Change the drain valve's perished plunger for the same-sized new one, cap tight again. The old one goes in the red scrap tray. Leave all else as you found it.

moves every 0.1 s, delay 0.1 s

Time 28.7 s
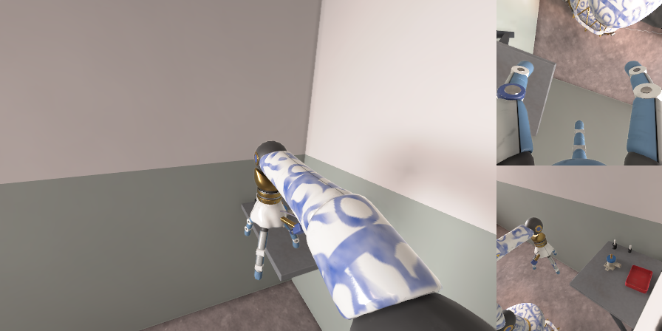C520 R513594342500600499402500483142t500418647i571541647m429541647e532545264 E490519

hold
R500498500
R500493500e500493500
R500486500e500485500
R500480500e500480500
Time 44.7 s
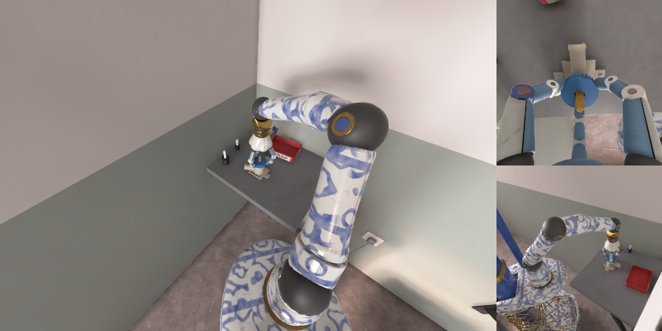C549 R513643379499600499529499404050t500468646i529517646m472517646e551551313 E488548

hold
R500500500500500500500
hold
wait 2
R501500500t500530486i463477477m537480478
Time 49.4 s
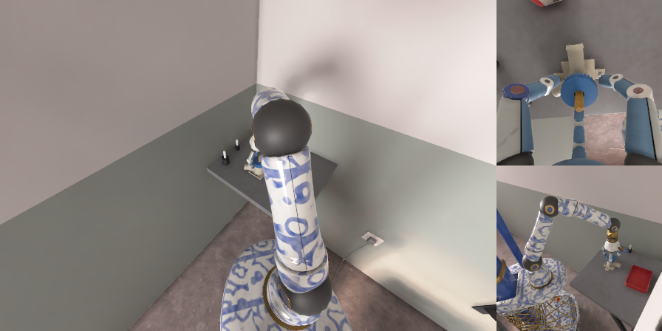C549 R514643379500600500519500402068t500458646i536521646m463521647e514545306 E488548

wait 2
R500500500500500500500
hold
Rt500502500i498498500m502499500
Rt500505500i496497500m504498500
R500500500500499500500m504498500
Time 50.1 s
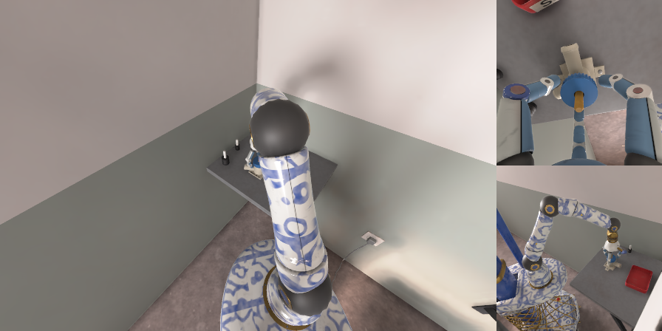C549 R513643379500600500511500401066t500459646i536520646m464521647e514545306 E488548

Rt500505500i496498500m504498500
Rt500505500i496498500m504498500
R501499500500499500500t500505500i496498500m504498500
Rt500499500i496498500m504497500
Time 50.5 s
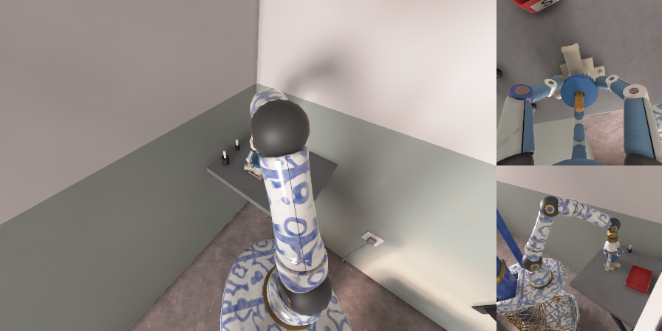C549 R513643379500600500512500401056t500465647i531518647m468518647e514545306 E488548

R500500500500498500500t500501500i499499500m502499500
R500500500500496500500t500510497i489493496m512494496
R500500500500490500500t500519493i479487491m521488491
R500500500500483500500t500524491i473483487m528485487
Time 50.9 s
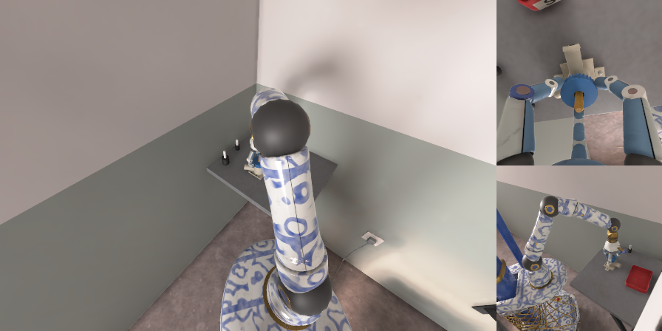C549 R514643379500600500517500402053t500466646i529518646m470517646e514545306 E488548

R500499500500473500500
R500499500500462500500t500522492
R500499500500454499500
R500499499500450499500
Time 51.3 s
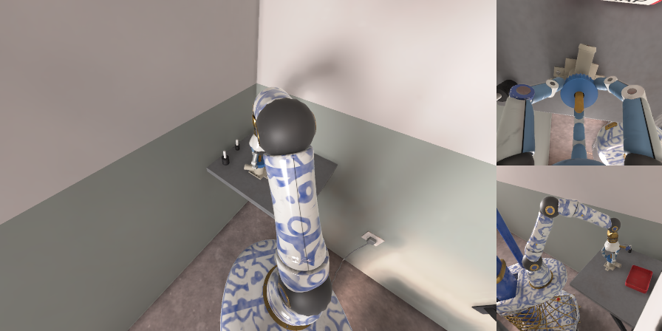C549 R513643379500600500560500420051t500467646i528517646m470517646e516545306 E488548

R500499499500448500500
R500499500500448500500
R500498500500447500500
R500498500500447500500
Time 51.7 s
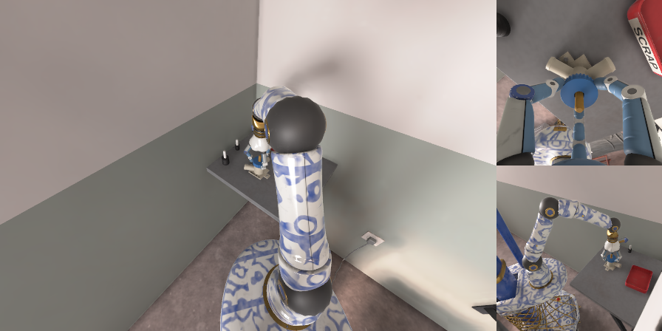C549 R513643379500600500599500486051t500467646i529517646m471517646e520544306 E488548

R500499500500447500500
R500498500500447499500
R500498500500448499500e512500501
R500498500500448500500
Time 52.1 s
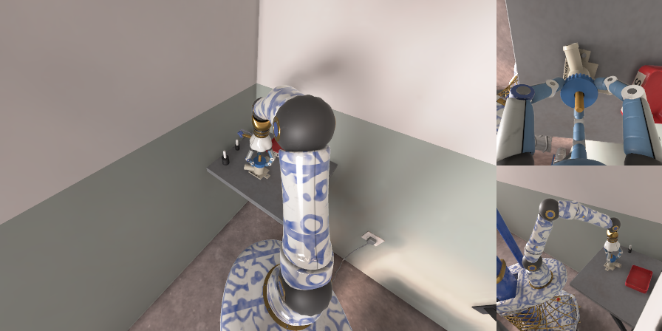C549 R513643379500600500579500561051t500467646i528517646m470517646e524544307 E488548

R501498500500447500500i475482488
R500498500500447499500
R500498500500448499500
R500498500500447500500
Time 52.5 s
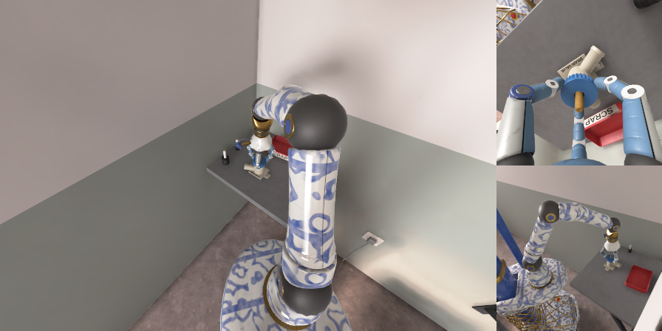C549 R513643379500600500511500599051t500467646i529517646m471517646e528544307 E488548

R500498500500448500500
R500498500500448499500
R500498500500447499500
R500498500500448500500
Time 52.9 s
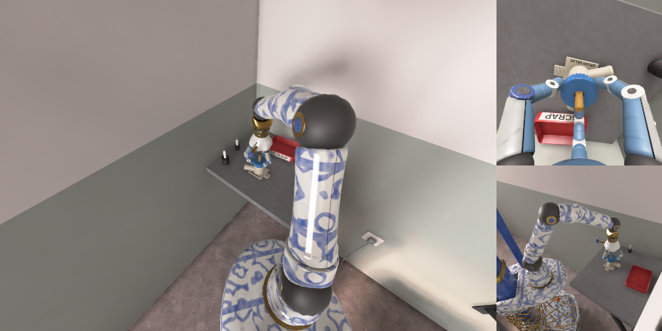C549 R513642379500600500437500578051t500467646i529517646m471517646e532545308 E488548

R500498500499448500500
R500498500500447499500
R500498500500448499500
R500498499500448500500
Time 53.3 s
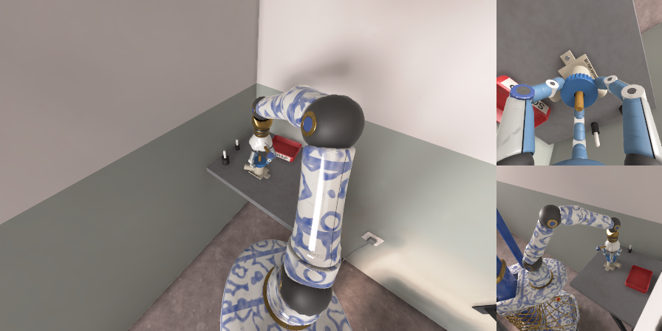C549 R513642379500600500400500509051t500467646i529517646m471517646e536545309 E488548

R500498500500447500500e514503503
R500498499500447500500
R500498499500447500500
R500499500500448499500
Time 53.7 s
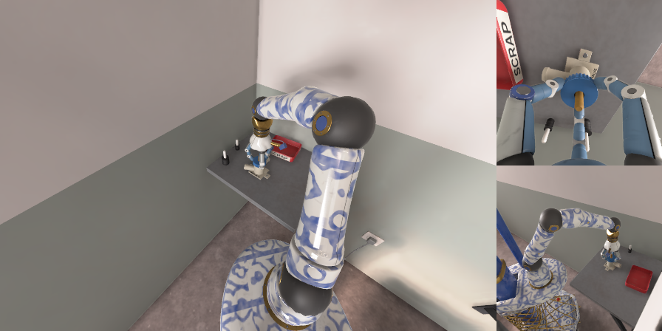C549 R513642379500600500423500436051t500467646i529517646m471517646e542547310 E488548

R500499500500448499500
R500498500500448500500
R500499499500455500500
R500499499500463500500
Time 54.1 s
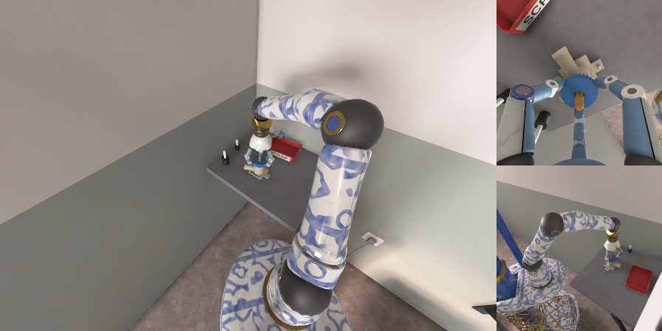C549 R513642379500600500491500400051t500467646i529517646m471517646e547548311 E488548

R500499500499473500500
R500499500499482500500
R500499500500491500500
hold
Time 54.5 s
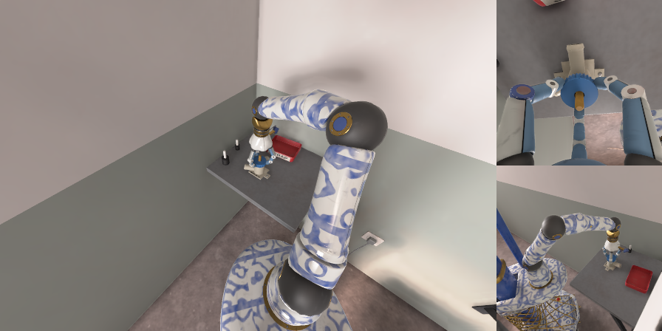C549 R513642379500600499527500404051t500467646i529517646m471517646e550550313 E488548

hold
Rt500517494i480486491m520489492
Rt500506499i493495498m507496498
Rt500499500i501500500m499500500
R500499499500501500500t500499500i501501500m499500500
R500499499500504500500t500498500i501501500m499501500
R500499500500507500500t500498500i501501500m498501500
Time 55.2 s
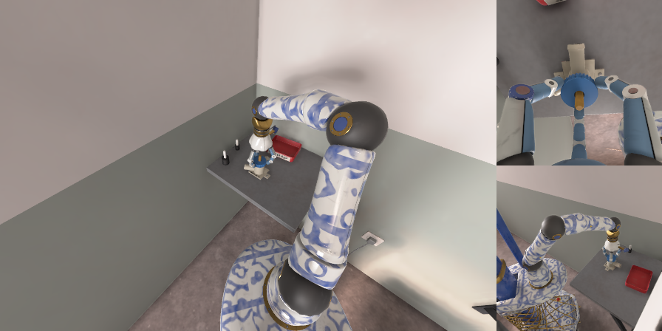C549 R513642379500600500527500404055t500464647i531518647m469518646e550550312 E488548

R500500500500515500500t500495500i505503500m495503500
R500500500500525500500t500494500i505503500
R500500500500537500500t500496500
R500499500501547500500
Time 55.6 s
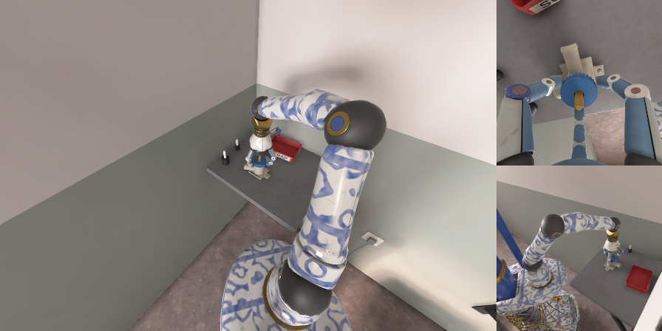C549 R513642379500600500504500400064t500460647i535520647m466520646e548549312 E488548

R500499500501552500500
R500500500500554500500
R500500500500555500500
R500500500500554500500
